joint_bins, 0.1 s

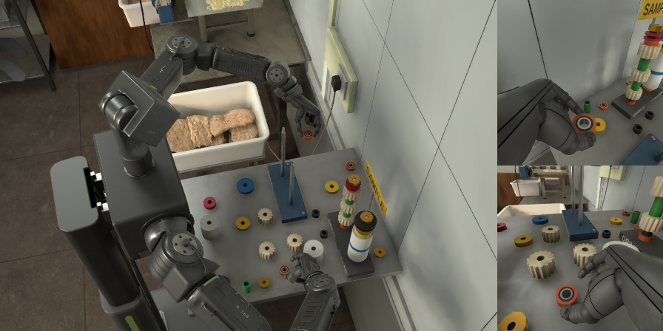R joints 60 64 -98 104 130 -36 -35, 365 -157 32, -48 40 -78, 64 77 0, 28, tips 13 11 105, 13 67 105, 5 37 63, -8 34 56, -17 33 50. L joints 73 58 -83 92 117 -41 5, 549 173 177, -25 -57 -78, -92 40 0, 15, tips 13 -21 104, 12 -58 105, 6 -37 53, -8 -35 48, -18 -35 43. Torso joints 802. Base. Camera 91 -784 1476, 16 57 -81, 95 -32 -4

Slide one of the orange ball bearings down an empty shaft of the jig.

128 128 128 128 128 128 128 91 128 128 128 128 128 128 128 128 128 128 128 128 128 128 128 131 133 134 134 133 118 126 1 128 128 128 128 128 128 128 128 128 128 128 128 128 128 128 128 128 128 128
